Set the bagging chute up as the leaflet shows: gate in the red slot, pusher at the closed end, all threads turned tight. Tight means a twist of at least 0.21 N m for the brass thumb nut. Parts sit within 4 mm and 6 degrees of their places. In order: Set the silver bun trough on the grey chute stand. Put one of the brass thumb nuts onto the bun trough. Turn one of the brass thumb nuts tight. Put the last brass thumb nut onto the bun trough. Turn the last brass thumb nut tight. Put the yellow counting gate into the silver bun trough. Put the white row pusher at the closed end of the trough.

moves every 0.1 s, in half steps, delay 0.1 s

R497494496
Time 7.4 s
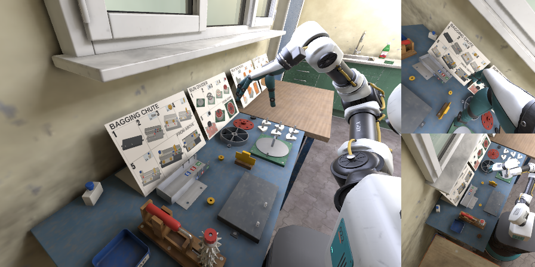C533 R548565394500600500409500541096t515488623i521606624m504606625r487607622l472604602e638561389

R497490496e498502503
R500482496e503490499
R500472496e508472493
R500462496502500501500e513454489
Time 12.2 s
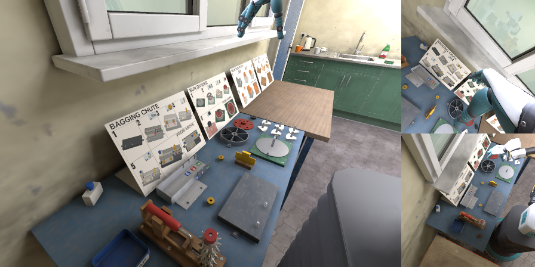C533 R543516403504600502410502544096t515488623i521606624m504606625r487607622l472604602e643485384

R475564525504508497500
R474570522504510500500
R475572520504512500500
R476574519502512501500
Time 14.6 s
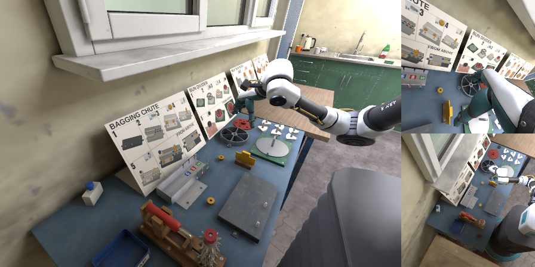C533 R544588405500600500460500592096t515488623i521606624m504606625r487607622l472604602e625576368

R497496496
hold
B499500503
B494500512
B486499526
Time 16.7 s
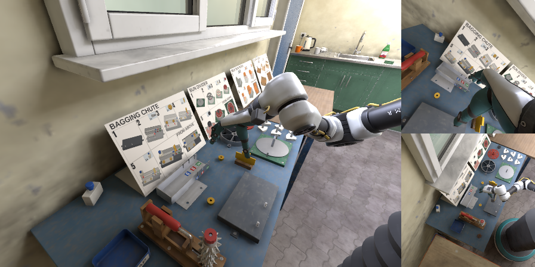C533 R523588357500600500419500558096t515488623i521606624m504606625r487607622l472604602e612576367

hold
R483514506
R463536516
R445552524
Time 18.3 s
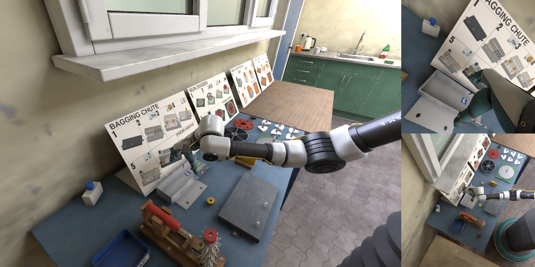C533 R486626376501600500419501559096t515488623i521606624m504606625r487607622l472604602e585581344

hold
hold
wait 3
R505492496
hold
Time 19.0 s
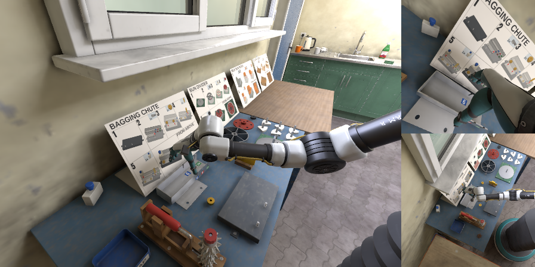C533 R486626376500600500419500559096t515488623i521606624m504606625r487607622l472604602e584581343

hold
hold
R500516500
R502536501
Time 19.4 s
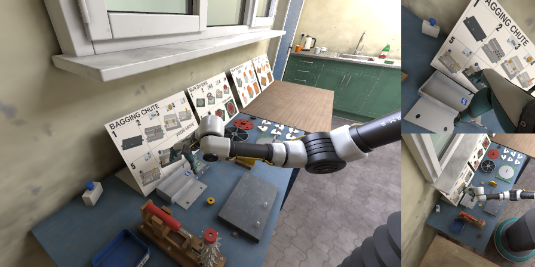C533 R486626376500600500419500559096t515488623i521606624m504606625r487607622l472604602e585581344

R503548499
R503548499
R503540499
R503528499
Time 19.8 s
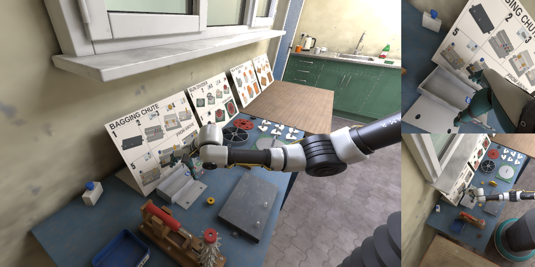C533 R486635377501600500419501559096t515488623i521606624m504606625r487607622l472604602e584582341

R501516498
R501506498
R501500498
hold
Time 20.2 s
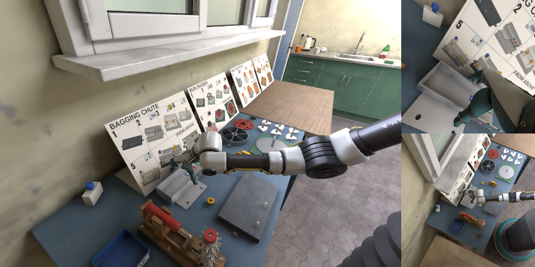C533 R486640377500600500419500559096t515488623i521606624m504606625r487607622l472604602e583582340

hold
hold
R503502499t500511501i500489501m500488500r500488500l500491504
R503508499
R503508499501502503500t500513501i500487500m500488500r500489500l500494503
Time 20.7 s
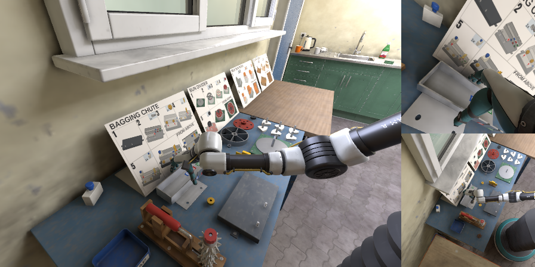C533 R486641377500600500419500559096t515491624i521602625m504603625r488603622l472602604e583582340

R501506498t500512500i500489500m500488500r500488500l501492503
R503504499500500500500t500505501i500498501m500499500r500495500l501495502
R504502497t501519500i500493501m500498500
Rt502538497i499484501m500494500r500496500
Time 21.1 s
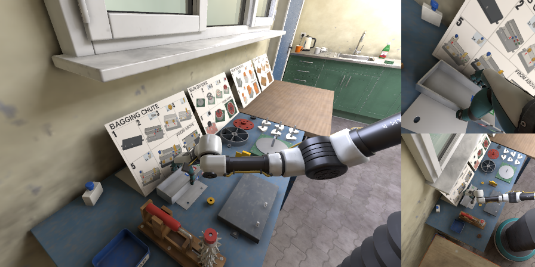C533 R486643377499600500420499559075t515501624i521591626m504591625r487591622l473591608e582582339

Rt503547492i499477499m500489499r500494500
hold
Rt503546491i500474498m500487499l500496502
Rr501493500
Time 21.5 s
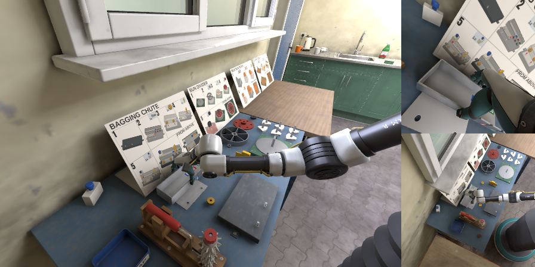C533 R486643377500600500419500559072t515505625i521591626m504592625r487592621l472591608e582582339

Rl500495502
Rt503546490i499475498l500497501
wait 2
R503496499
R503476499
R504450497
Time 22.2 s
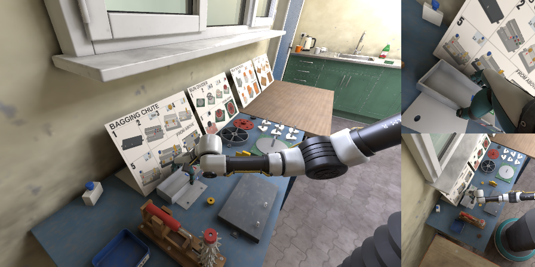C533 R486643377500600500419500559072t516504625i521591626m504591625r488591621l472590609e582582339

R512422495t500546490r500493500l502499500
R532410492
R565424486
R591446480500498500500
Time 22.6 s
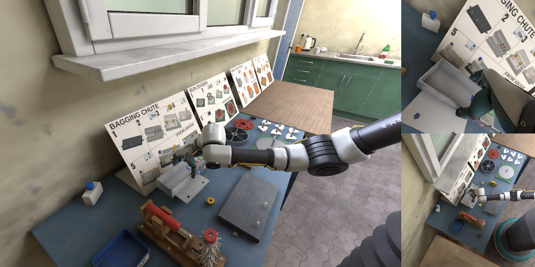C533 R489630376499600500420499560072t517505625i520591626m504591625r487591621l472589609e588583344

R609468476
R615478475498496499500t498546490
R615484475498496499500
R615484475
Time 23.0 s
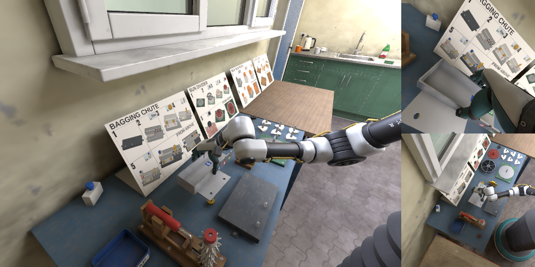C533 R513623372499600500419499558072t517504625i520591626m504591625r487591621l472589609e617582360

R613486474499498497500
R606488474499496497500
R583492478
R555496483498498499500
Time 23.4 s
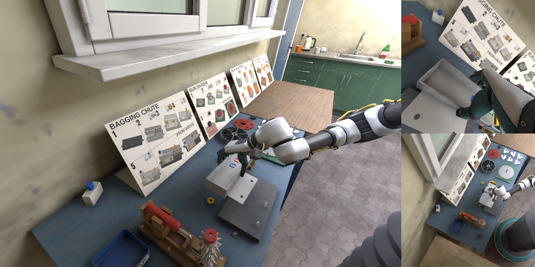C533 R534621368499600501418499557072t516504625i520591626m503591625r487591621l472589609e634571372

R529498489t498546490i500475498
R514498492
hold
hold
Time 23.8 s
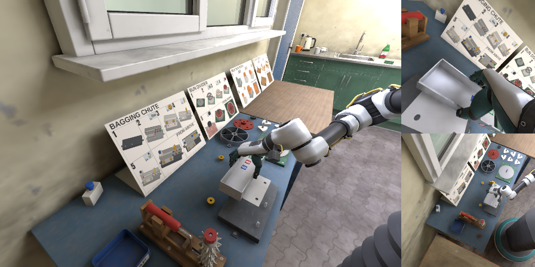C533 R542621366499600500417499556072t515504625i521591626m504591625r487591621l472590609e639562379

R499496497
hold
hold
hold
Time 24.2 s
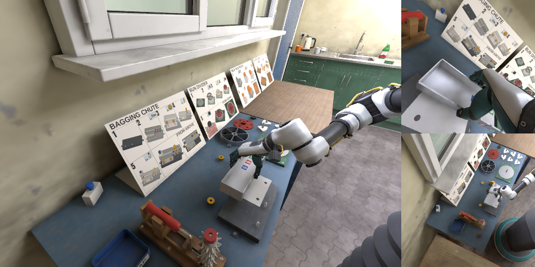C533 R542621366499600500417499556072t515504625i521590626m504591625r487591621l472590609e639561379

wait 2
R496498495
R494498494
Rt498546491m501488499l502500500
hold
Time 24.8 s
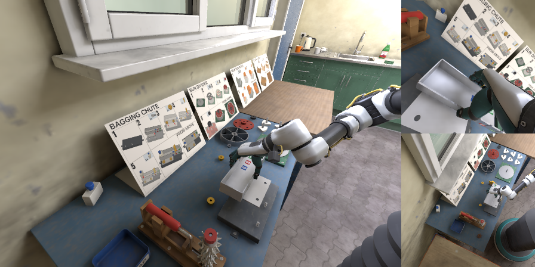C533 R542621366499600500417499556072t515504625i521590626m504591625r487591621l472590609e639563378

hold
hold
hold
hold
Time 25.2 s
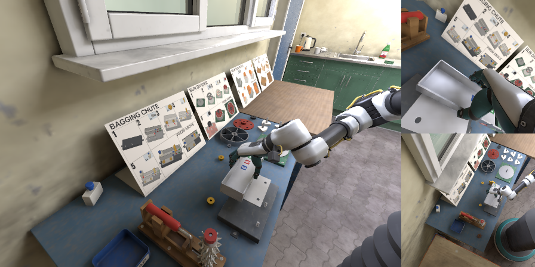C533 R542621366499600500417499556072t513504625i521590626m504591625r487592621l473591608e639563378

hold
Rt502546491i500476499
R498498495
R497506480
R497514464
R496522450500502500500
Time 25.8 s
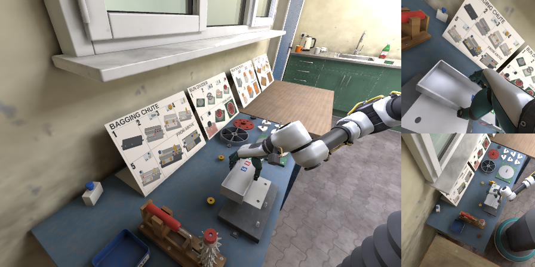C533 R542623364499600500417499556072t513504625i521590626m504591625r487592621l473591608e640567374

R497524448
R498520455
R497510469t503546491r501492501l500499501
R498504483500502500500
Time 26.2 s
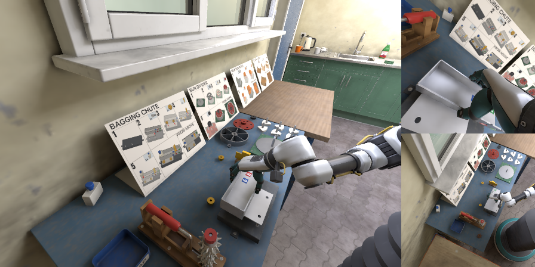C533 R542628354499600500418499557072t513504625i521590626m504591625r487592621l473591608e642584353

R499500490
Ri499476498r500494500
R498496495
hold
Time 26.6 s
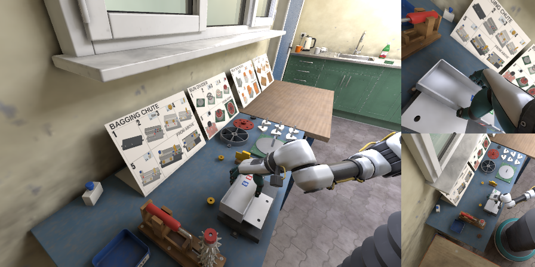C533 R541629352499600500418499557072t515504625i521590626m504591625r488591622l472590609e642587347

hold
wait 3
R501496498
hold
hold
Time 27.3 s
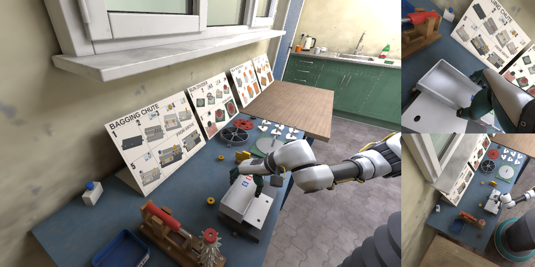C533 R541629352499600500418499558072t515504625i521590626m504591625r488591622l472590609e642587347

R500500500500496500500
R501506503
R499514502500496500500
R498516499
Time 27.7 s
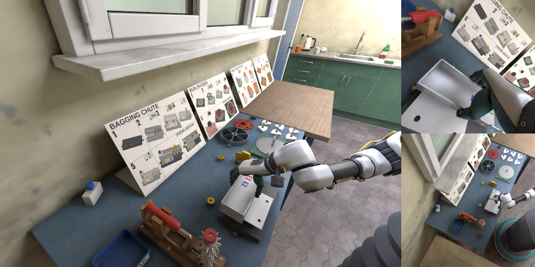C533 R542630353499600500417499556072t515504625i521590626m504591625r488591622l472590609e643586348

R499508497
hold
hold
R499504497
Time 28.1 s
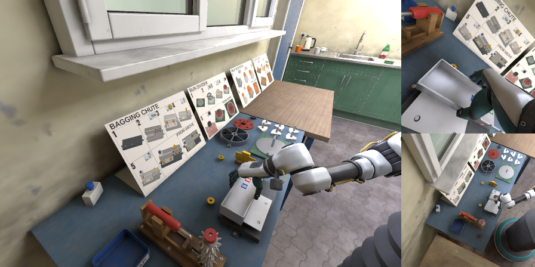C533 R542633353499600500417499555072t515504625i521590626m504591625r488591622l472590609e643587347

R499512497
R499512497
R498506499
R498502499
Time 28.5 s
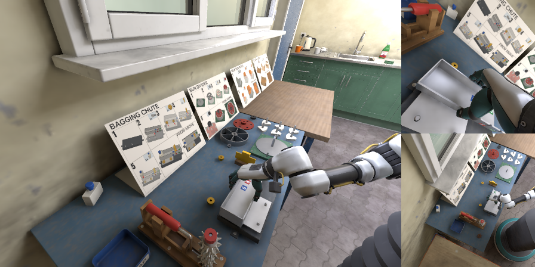C533 R542636353499600500417499555072t515504625i521590626m504591625r488591622l472590609e643587346

hold
R499496497
hold
R499498497t501536495i499482499m500491499r500495500l501500500
Rt500512500i500494500m500497500r500498500
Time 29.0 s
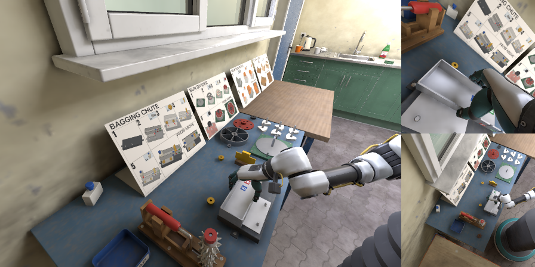C533 R541636353499600500417499555072t515504625i521590626m504591625r488591622l473590609e643588345

R499496497t500499500i500501500m500501500r500501500l500501500
Rt500497500i500503500m500503500r500503500l500502499
Rt500496500i500505500m500505500r500505500l500504498
Rt500486498i500511500m500514500r500511500l499513494
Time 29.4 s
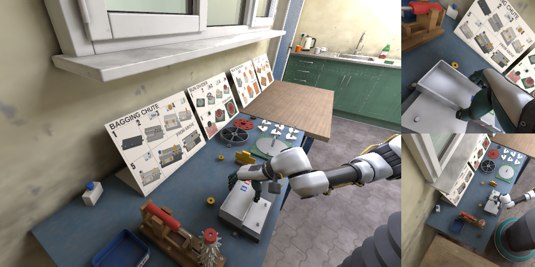C533 R541636353499600500417499555078t515500625i521593626m504593626r487593622l473591609e643588345

Ri500508500m500511500l499514494
Rt500492499i500506499r500508500l499510495
Rt500499500
hold
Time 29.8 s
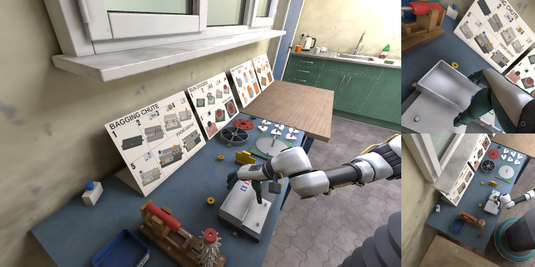C533 R541636353499600500417499555096t515488623i521603625m504605626r487605622l472604603e643588346

Ri500503499
hold
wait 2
R498496499
R498494499
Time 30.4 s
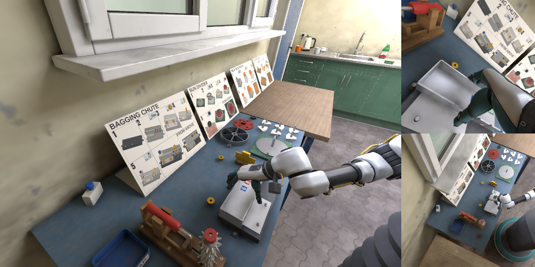C533 R542636353499600500417499555096t515488623i521603625m504605626r487606622l472604602e643588346

R499492497
R499484497
R499474497
R499456497
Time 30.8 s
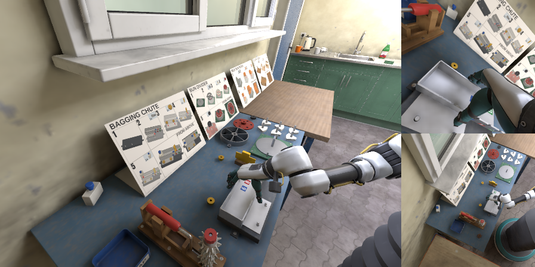C533 R542635353499600500417499555096t515488623i521603625m504605626r487606622l472604602e643587346

R499442497
R498444499
R499456497
R499476497
